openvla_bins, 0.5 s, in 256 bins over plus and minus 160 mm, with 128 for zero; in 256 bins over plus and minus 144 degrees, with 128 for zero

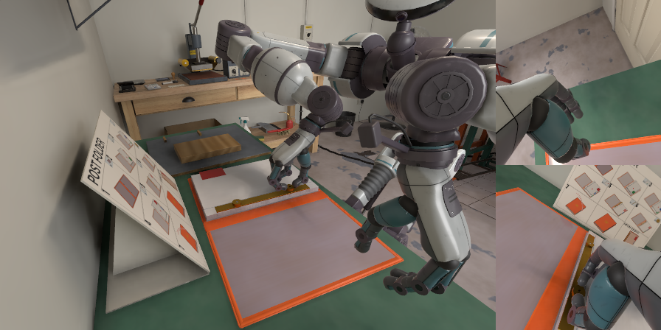R 117 66 741, 5 89 45, -95 19 -27, 8, tips 25 37 134, 27 75 135, 9 56 79. L 206 148 399, -28 67 69, -57 -69 44, 41, tips 22 -28 153, 30 -88 154, 6 -89 154. Base. Camera 434, -5 -89 -46

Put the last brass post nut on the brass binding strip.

130 129 129 131 174 151 0 128 128 128 128 128 128 128 128 128 128 128 128 128 128 128 87 128 128 128 128 128 128 128 128 128 128 128 128
